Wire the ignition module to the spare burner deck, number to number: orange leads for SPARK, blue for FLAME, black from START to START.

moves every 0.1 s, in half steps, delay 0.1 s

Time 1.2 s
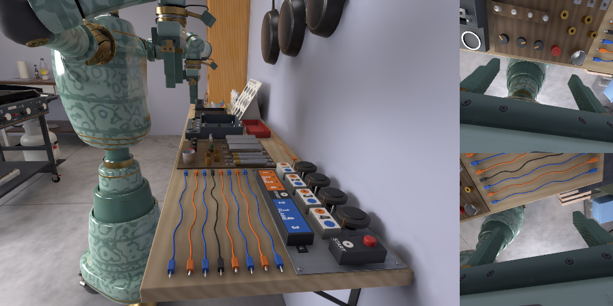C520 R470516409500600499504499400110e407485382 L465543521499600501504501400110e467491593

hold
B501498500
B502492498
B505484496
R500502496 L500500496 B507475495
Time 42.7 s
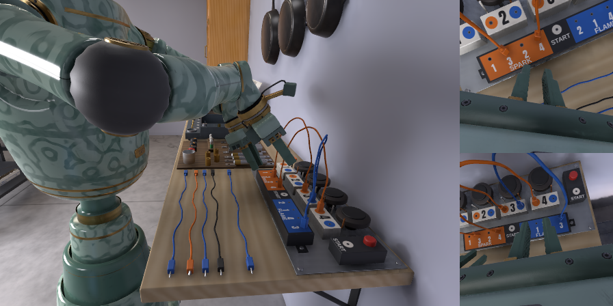C520 R538553387562578506511500401021e475508316 L524578430544588484449510415021e491520510

R462466477486488512500 L459492529528516521500
R467474477480482518500 L463496529527516520500
R473480476477478520500 L468498529526514518500
R477486478475478521500 L471500527523512517500
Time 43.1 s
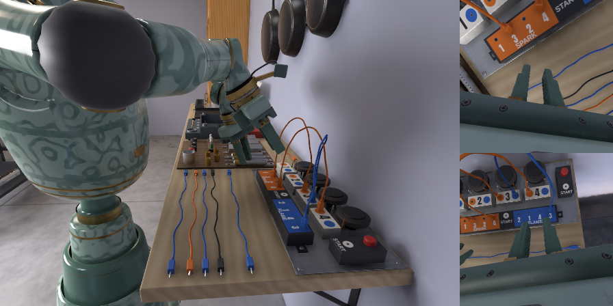C520 R530546382556583504519492402021e473500312 L515576436530595498437518425021e494513509

R479492477475478521500 L475502525519512515500
R480498477475478521500 L478502523519512515500
R481500474476478522500 L479502525519510515500
R481502474475478521500 L479504525519510515500
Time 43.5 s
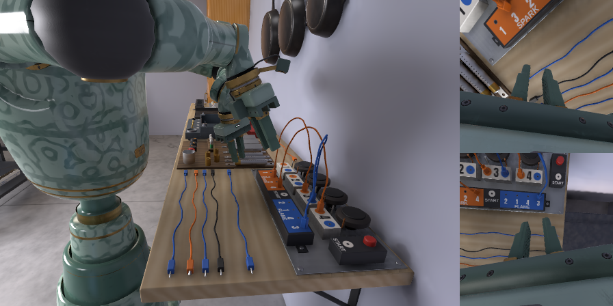C520 R526544377543590496537478410021e474494312 L510577442519598510428521434021e495509507

R482508476475478521500 L480504527518512513500
R484512475477478520500 L482506526518512513500
R486514474477478520500 L484506525518510513500
R486518471475478521500 L486506524521510514500
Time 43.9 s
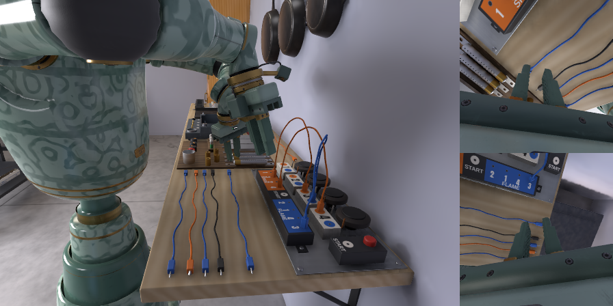C520 R523545372530594485555470422021e475491313 L506578447511597522421522443021e497507506

R487520473475478521500 L487508526521512514500
R487524473477478520500 L488510525518512513500
R488528474477478520500 L490510524518512513500
R488532474475478521500 L492510523518512513500
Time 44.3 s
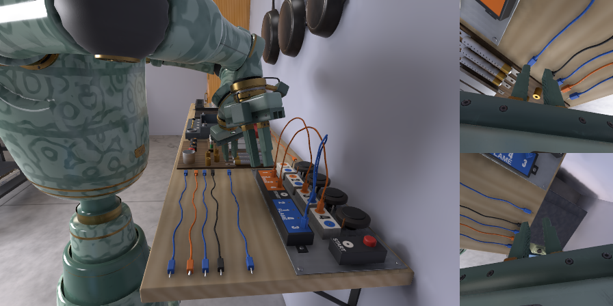C520 R520550366520594472571467438021e477491316 L503580452504594535414521453021e498506503

R491534475474478519500 L492510523519510515500
R492536477476478518500 L494510522519510515500
R492540477477478520500 L495512521518512513500
R492542477477478520500 L496514518518512513500
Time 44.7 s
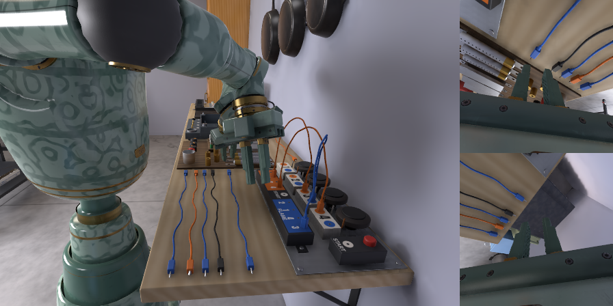C520 R518557360512590458585468457021e479493320 L502582457498588548409518463021e499506498

R494544481475478521500 L496514518518512513500
R495544482474478519500 L500512516518512513500
R494546485476478518500 L500512516518510513500
R495546487477478520500 L500514513518510513500
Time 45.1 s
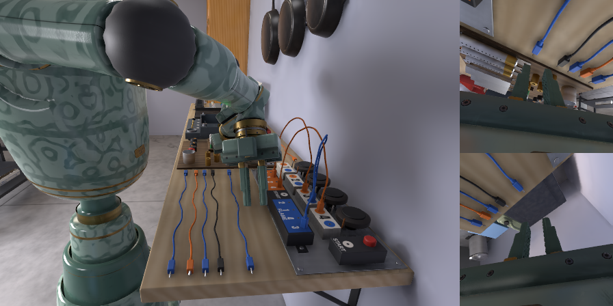C520 R517567356507582443594476477021e482498325 L502585461495580559404513474021e500507493

R496548489477476520500 L502514512520512512500
R497548490477476520500 L501514511518512513500
R498550492477478520500e502550533 L501516511518512513500
R499556494477480517500 L503518510518510513500
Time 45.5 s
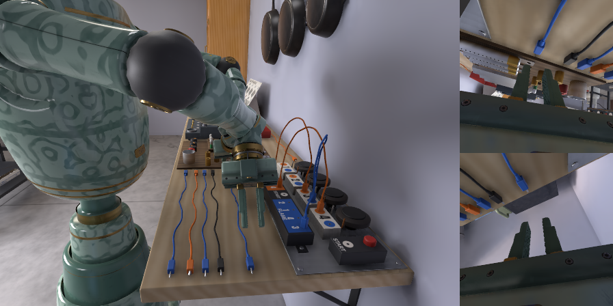C520 R516577353507572431599488497021e484506332 L502588464493571570402507483021e500510487

R497562495481482515500 L504520507515510510500
R498554496489488508500 L503520505508506507500
R497540499495494503500 L502516504504502503500
R498520501
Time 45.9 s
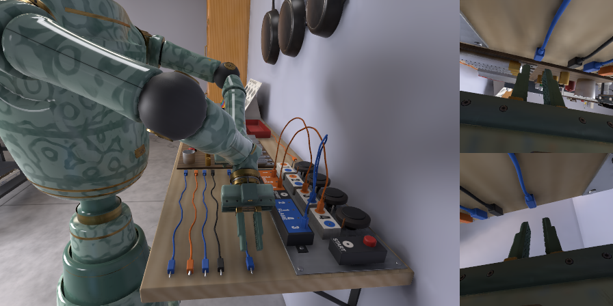C520 R516589352508562422600499510021e483517339 L503592465493562578400500490021e499514481

hold
hold
L500500500
R500498500500500500500
R500502500 L499502498
